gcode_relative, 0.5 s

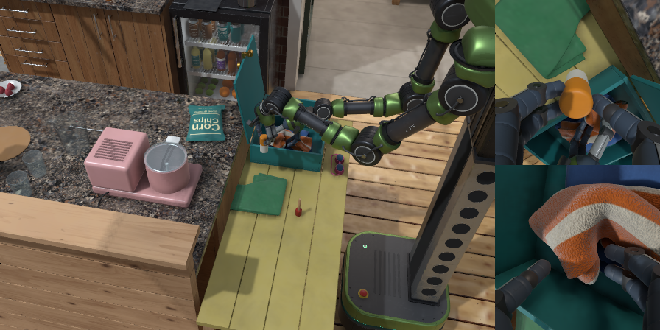R 602 -153 79, 42 0 -91, -85 -34 -40, 56, tips 0 -37 146, 12 36 147, -12 36 147. L 654 -12 214, 0 0 -100, 74 -67 0, 24, tips 0 21 145, 12 -21 147, -12 -19 146. Base. Camera 441 1347 1472, 14 -68 -72, -98 -20 -1

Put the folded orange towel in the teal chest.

T1 G91 G1 X-10.0 Y-7.6 Z33.9 A-2.2 B5.5 C6.7 S56.7
T2 G91 G1 X0.0 Y0.0 Z0.0 A0.0 B0.0 C0.0 S9.6
T2 M100 (middle) 0.0 -0.3 1.2
